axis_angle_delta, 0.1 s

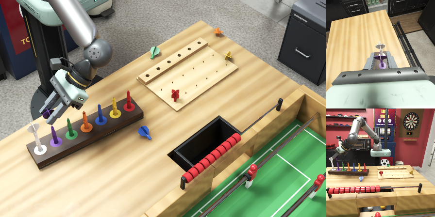R 582 -387 161, -12 -75 -64, -99 16 -1, 33. Base. Camera 1377 -716 1130, -47 45 -76, 68 73 1

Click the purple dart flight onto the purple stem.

position: 0.1 -0.1 -0.3; rotation: -0.11 0.72 0.68 0.8; gripper: 0.0
base: 0.0 0.0 0.0
